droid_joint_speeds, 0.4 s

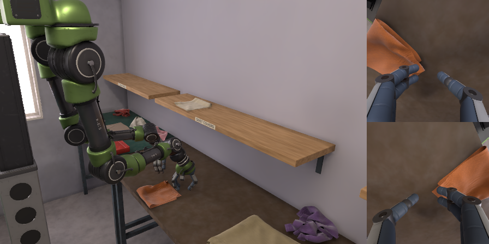R joints -19 5 84 -28 -64 -111, 540 -93 861, 5 18 -98, -77 63 7, 36, tips 0 -27 145, 12 26 146, -12 26 146. L joints -15 4 85 -27 -63 -115, 542 122 861, 5 -18 -98, 77 63 -8, 36, tips 0 27 145, 12 -26 147, -12 -26 147. Torso joints 758. Base. Camera -126 -1083 1607, 52 79 -33, 83 -55 0

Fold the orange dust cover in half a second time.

[-0.05, 0.05, -0.14, 0.27, 0.33, -0.63, 0.71, 0.000, 0.000, 0.000, 0.000, 0.000, 0.000, 0.000, 0.000, 0.000, -0.06, 0.05, -0.15, 0.29, 0.32, -0.65, 0.72, 0.000, 0.000, 0.000, 0.000, 0.000, 0.000, 0.000, 0.000, 0.000, 0.000, 0.000, 0.000, 0.000]
